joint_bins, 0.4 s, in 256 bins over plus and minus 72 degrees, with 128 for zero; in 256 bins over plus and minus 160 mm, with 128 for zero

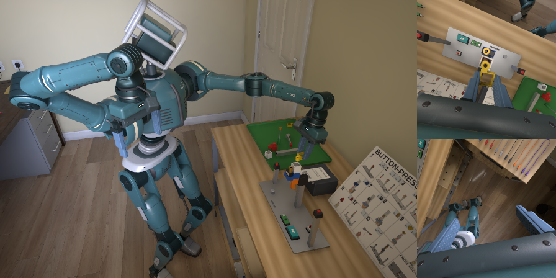R joints 2 132 25 98 -43 105 -156, 328 -351 516, 0 0 -100, 0 -100 0, 110. L joints 95 8 -84 30 -83 100 -104, 621 127 282, -10 -15 -98, -80 60 -1, 26. Torso joints 425. Base. Camera 824 -741 916, -49 67 -56, 82 57 -4

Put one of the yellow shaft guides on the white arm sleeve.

128 128 128 128 128 128 128 255 128 110 126 99 126 130 104 1 128 128 128 128
